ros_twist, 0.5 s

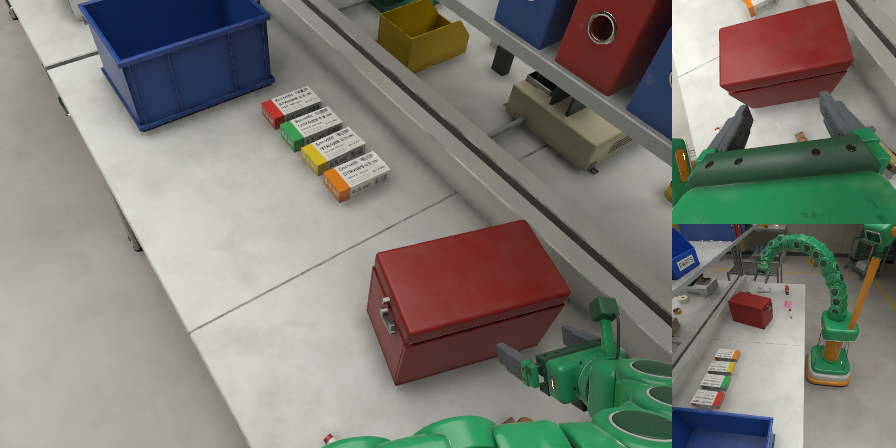R 724 -34 275, 21 68 -70, 95 -30 0, 94. Camera 275 -160 992, 36 51 -78, 84 -55 2

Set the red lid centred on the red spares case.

finished: true
